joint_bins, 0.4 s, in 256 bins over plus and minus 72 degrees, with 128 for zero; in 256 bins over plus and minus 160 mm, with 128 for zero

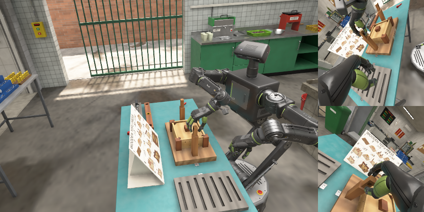R joints 109 -12 -94 79 62 -98 104, 497 138 214, 21 -5 -98, 94 -27 22, 33, tips 15 23 124, 24 71 125, 6 70 125, -10 41 66, -22 40 59. L joints 79 85 -61 101 117 -80 -42, 403 381 195, 1 0 -100, -50 87 0, 19, tips 15 -30 125, 24 -64 126, 6 -64 125, -10 -41 66, -22 -39 59. Torso joints 342. Base. Camera 997 945 903, -30 -82 -49, -92 38 -6

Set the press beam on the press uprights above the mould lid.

132 141 132 139 132 127 124 197 128 114 128 128 142 128 128 143 128 128 128 128 128 128 128 128 128 128 128 128 128 128 51 128 128 128 128 128 128 128 128 128 128 128 128 128 128 128 129 128 128 128
